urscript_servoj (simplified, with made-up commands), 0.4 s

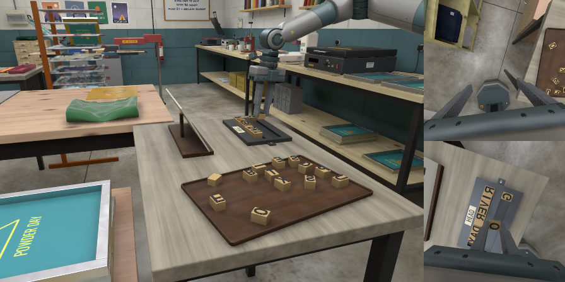R joints 56 119 -81 97 -75 62 -102, 225 -800 65, 10 -4 -99, -97 21 -11, 31. L joints 101 3 -82 85 -80 99 -97, 565 -98 219, 0 0 -100, 0 -100 0, 128. Torso joints 682. Base. Camera 1047 -86 361, -59 -72 -35, -77 64 -1
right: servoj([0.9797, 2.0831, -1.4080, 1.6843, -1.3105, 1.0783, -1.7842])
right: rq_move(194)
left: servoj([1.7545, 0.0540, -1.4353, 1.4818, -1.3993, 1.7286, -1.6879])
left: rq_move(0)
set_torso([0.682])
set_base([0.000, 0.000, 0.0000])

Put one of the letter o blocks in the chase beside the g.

right: servoj([0.9934, 2.0665, -1.4829, 1.5095, -1.2353, 1.0496, -1.7800])
right: rq_move(253)
left: servoj([1.7541, 0.0552, -1.4353, 1.4822, -1.3991, 1.7289, -1.6886])
set_base([0.000, 0.000, 0.0001])
